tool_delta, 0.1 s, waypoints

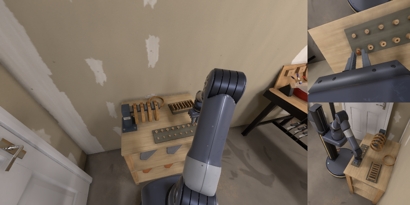R 291 660 507, 1 100 -4, -98 0 -22, 19. Base. Head -10 43. Camera 711, 0 68 73, 100 0 0

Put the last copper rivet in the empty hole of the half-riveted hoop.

R500500504 B500500500 E498500
